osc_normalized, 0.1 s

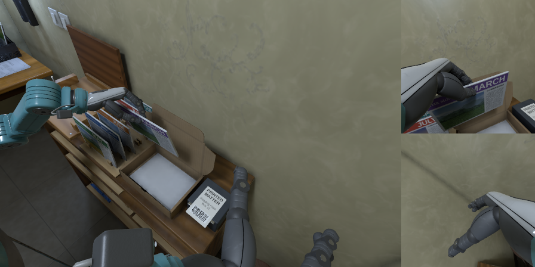R 498 -373 475, 96 26 -10, 23 -93 -28, 96, tips 15 -12 123, 21 106 124, 4 106 125. L 549 49 295, 41 -54 -74, -91 -15 -40, 0, tips 15 -41 124, 21 -56 125, 5 -55 125. Base. Camera 350 -372 700, 51 47 -72, 72 -70 6

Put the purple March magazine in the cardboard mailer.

[0.000, 0.000, 0.000, 0.000, 0.000, 0.000, -1.00, 0.000, 0.000, 0.000, 0.000, 0.000, 0.000, 0.000, 0.000, 0.000, -0.004, -0.060, -0.127, 0.007, -0.066, 0.002, 1.00, 0.000, 0.000, 0.000, 0.000, 0.000, 0.000, 0.000, 0.000, 0.000, 0.000, 0.000, 0.000]
